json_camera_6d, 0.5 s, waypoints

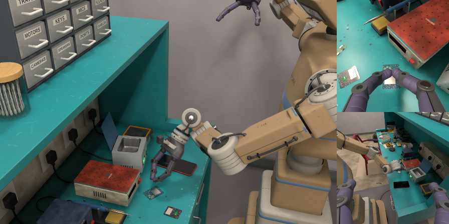R 254 -336 1231, -44 80 -40, -85 -23 47, 126, tips 0 -74 146, 0 74 147. L -46 220 1136, -53 85 3, -61 -41 68, 0, tips 0 6 147, 0 -8 147. Camera 830, 1 -86 -51
{"right": {"position": [0.254, -0.336, 1.231], "rotation": [-0.284, -0.548, -0.787, -0.852, -0.231, 0.469], "gripper": 0.126, "thumb": [0.000, -0.074, 0.146], "index": [0.000, 0.074, 0.147]}, "left": {"position": [-0.046, 0.220, 1.136], "rotation": [-0.588, -0.336, -0.736, -0.613, -0.409, 0.676], "gripper": 0.000, "thumb": [0.000, 0.006, 0.147], "index": [0.000, -0.008, 0.147]}}

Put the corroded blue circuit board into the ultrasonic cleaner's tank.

{"right": {"position": [0.254, -0.336, 1.231], "rotation": [-0.284, -0.547, -0.788, -0.852, -0.233, 0.468], "gripper": 0.126, "thumb": [0.000, -0.074, 0.146], "index": [0.000, 0.074, 0.147]}, "left": {"position": [-0.043, 0.245, 1.145], "rotation": [-0.588, -0.336, -0.736, -0.613, -0.408, 0.676], "gripper": 0.015, "thumb": [0.000, 0.017, 0.146], "index": [0.000, -0.017, 0.146]}}
